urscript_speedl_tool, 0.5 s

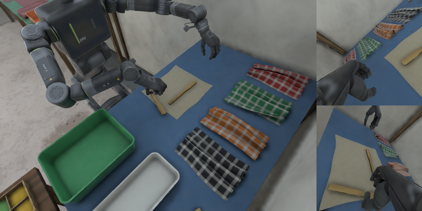R -90 692 622, 0 100 0, 99 0 15, 20, tips 17 22 106, 17 71 107, 6 44 74, -10 40 66, -21 39 60. L 207 639 832, 0 100 0, -65 0 76, 35, tips 15 -22 125, 21 -71 126, 4 -71 125, -12 -72 122, -27 -74 109. Base. Camera 740, -9 79 61, 99 12 0

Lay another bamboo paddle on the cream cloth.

speedl(in_tool([-0.034, -0.015, 0.023, 0.00, 0.00, -0.41]), a=5) # right
rq_move(214) # right
set_thumb([0.000, 0.010, -0.001]) # right
set_index([0.001, -0.008, -0.001]) # right
set_middle([0.000, 0.000, 0.000]) # right
set_ring([0.000, 0.000, 0.000]) # right
set_little([0.000, 0.000, -0.003]) # right
speedl(in_tool([0.000, 0.000, 0.000, 0.00, 0.00, 0.00]), a=5) # left
rq_move(163) # left
set_thumb([0.000, 0.000, 0.000]) # left
set_index([0.000, 0.000, 0.000]) # left
set_middle([0.000, 0.000, 0.000]) # left
set_ring([0.000, 0.000, 0.000]) # left
set_little([0.000, 0.000, 0.000]) # left
set_base([0.000, 0.000, 0.000])
